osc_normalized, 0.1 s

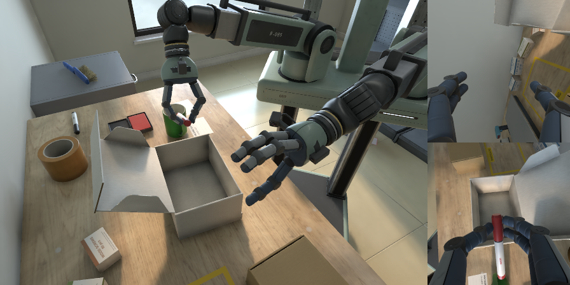R 486 -420 216, 46 25 -85, 56 -82 6, 14, tips 0 -17 145, 12 14 146, -12 15 146. L 691 -212 283, 75 -61 -25, -22 13 -97, 109, tips 0 64 146, 12 -62 147, -12 -62 147. Camera 977 -175 619, -71 -24 -67, -32 95 -1

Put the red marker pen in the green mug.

[-0.073, -0.060, 0.007, 0.057, -0.089, -0.026, 1.00, 0.000, 0.000, 0.000, 0.000, 0.000, 0.000, 0.000, 0.000, 0.000, -0.002, -0.001, 0.001, 0.000, 0.000, 0.000, -0.73, 0.000, 0.000, 0.000, 0.000, 0.000, 0.000, 0.000, 0.000, 0.000]
